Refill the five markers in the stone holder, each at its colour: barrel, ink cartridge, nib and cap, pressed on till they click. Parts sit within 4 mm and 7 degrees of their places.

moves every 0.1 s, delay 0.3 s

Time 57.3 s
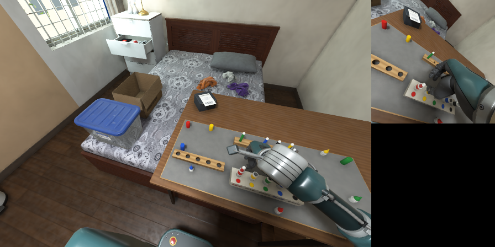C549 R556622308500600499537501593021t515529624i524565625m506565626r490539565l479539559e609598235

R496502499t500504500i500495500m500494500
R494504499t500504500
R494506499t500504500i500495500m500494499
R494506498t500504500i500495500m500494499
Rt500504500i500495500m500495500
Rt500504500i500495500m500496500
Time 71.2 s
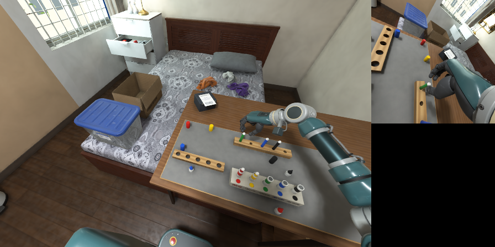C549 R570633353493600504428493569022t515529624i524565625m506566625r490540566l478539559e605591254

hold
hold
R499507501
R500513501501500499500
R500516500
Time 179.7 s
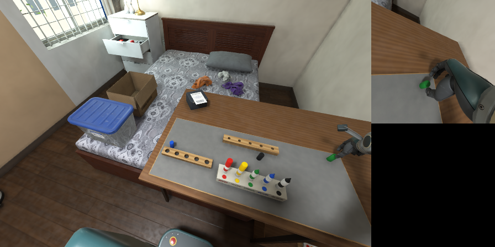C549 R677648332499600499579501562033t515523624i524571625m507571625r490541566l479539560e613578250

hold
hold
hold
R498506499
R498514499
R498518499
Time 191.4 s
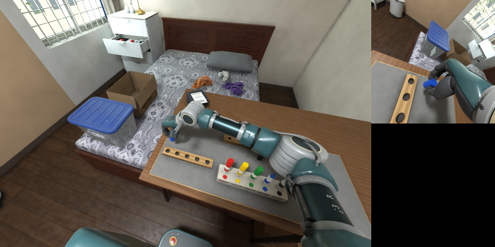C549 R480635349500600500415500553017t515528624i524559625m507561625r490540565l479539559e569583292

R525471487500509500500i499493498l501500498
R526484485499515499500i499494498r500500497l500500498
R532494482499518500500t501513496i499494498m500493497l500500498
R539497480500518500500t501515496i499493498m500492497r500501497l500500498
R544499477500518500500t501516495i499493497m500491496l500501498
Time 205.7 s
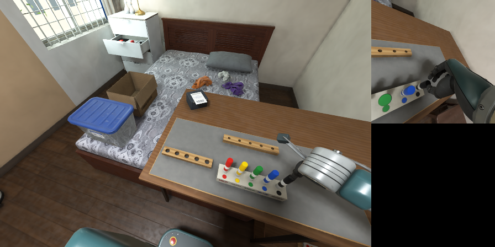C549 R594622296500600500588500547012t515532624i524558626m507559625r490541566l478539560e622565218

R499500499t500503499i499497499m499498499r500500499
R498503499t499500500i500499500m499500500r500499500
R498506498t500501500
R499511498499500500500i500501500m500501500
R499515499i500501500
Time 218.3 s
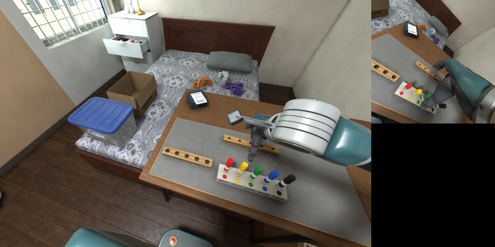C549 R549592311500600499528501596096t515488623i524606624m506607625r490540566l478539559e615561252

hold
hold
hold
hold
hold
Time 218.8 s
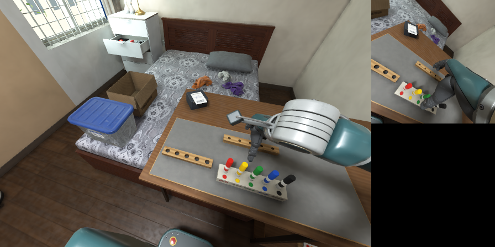C549 R549592311500600499528501596096t515488623i524606624m506607625r490540566l478539559e615561252

hold
hold
hold
hold
hold
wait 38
done
